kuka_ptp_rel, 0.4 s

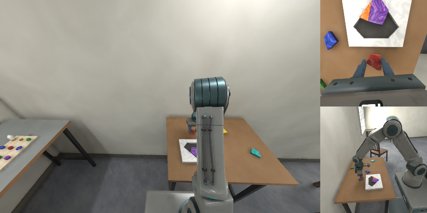R joints -8 31 -22 110 17 42 -30, 530 -81 893, 1 -1 -100, -11 99 -1, 44. Torso joints 494. Base. Camera 10 152 1519, 79 2 -61, 2 -100 0

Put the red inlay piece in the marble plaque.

PTP_REL {A1 3.99, A2 -5.71, A3 -2.25, A4 13.23, A5 1.56, A6 -7.28, A7 -0.06}
GRIP(38.9)
